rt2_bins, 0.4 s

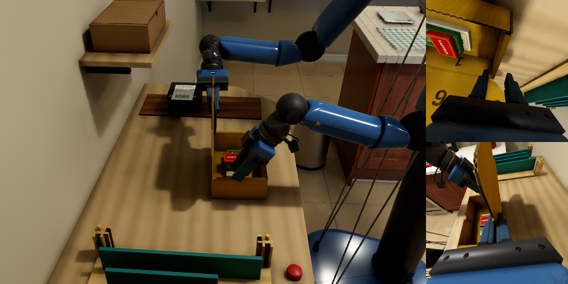R 620 -84 177, 9 84 -53, 99 -11 0, 7. L 588 127 106, 53 -9 -84, 12 99 -2, 36. Base. Camera 771 907 755, -12 -81 -57, -99 15 0

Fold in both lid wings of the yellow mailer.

0 128 128 128 128 128 128 242 136 165 157 90 165 114 157 128 128 128
